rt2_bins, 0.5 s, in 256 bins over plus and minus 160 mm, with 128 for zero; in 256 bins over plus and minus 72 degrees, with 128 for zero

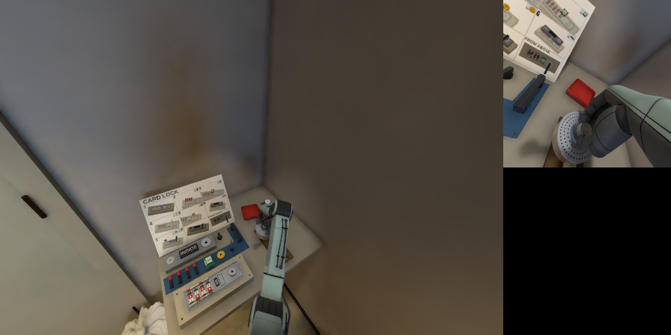R 702 -139 968, 0 -1 -100, 99 17 0, 23, tips 20 34 149, 30 76 149, 8 76 149, -13 51 68. Base. Camera 119 -8 1711, 84 -8 -54, -10 -100 0

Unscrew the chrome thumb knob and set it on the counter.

0 129 128 128 129 128 203 237 128 128 128 128 128 128 128 128 128 128 128 128 128 128 128
